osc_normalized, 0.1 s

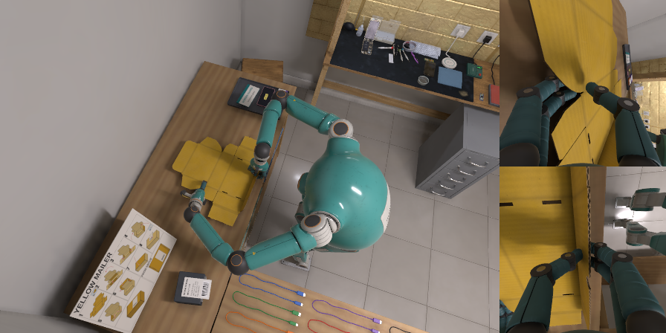R 394 -32 51, 4 2 -100, -100 2 -4, 0, tips 0 -7 144, 12 7 147, -12 7 146. L 629 113 46, 19 -82 -53, -27 -57 78, 16, tips 0 13 145, 12 -24 147, -12 -17 147. Base. Camera 244 689 1510, 12 -45 -88, -94 -33 4

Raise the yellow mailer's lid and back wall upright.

[0.000, 0.000, 0.000, 0.000, 0.000, 0.000, 1.00, 0.000, 0.000, 0.000, 0.000, 0.000, 0.000, 0.000, 0.000, 0.000, 0.007, 0.002, -0.005, -0.001, -0.035, 0.012, 0.80, 0.000, -0.009, 0.000, 0.000, 0.000, 0.000, 0.000, 0.000, 0.000, 0.000, 0.000, 0.000]
